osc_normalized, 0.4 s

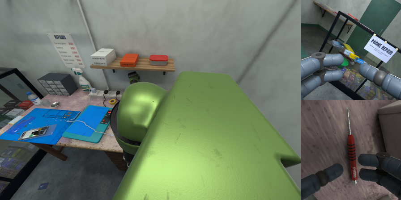R 312 -860 664, 4 21 -98, 21 95 22, 20, tips 0 -19 129, 12 18 131, -12 18 131. L 556 233 861, 95 32 -2, 30 -85 43, 20, tips 0 19 130, 12 -18 131, -12 -18 131. Base. Head -81 43. Camera 45 -85 1341, 11 -73 -68, -99 -16 0

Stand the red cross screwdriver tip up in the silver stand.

[-0.001, 0.018, -0.060, 0.010, -0.010, -0.008, 0.69, 0.000, 0.000, 0.000, 0.000, 0.000, 0.000, 0.000, 0.000, 0.000, 0.000, 0.000, 0.000, 0.000, 0.000, 0.000, 0.68, 0.000, 0.000, 0.000, 0.000, 0.000, 0.000, 0.000, 0.000, 0.000, 0.000, 0.000, 0.000, 0.000, 0.000]
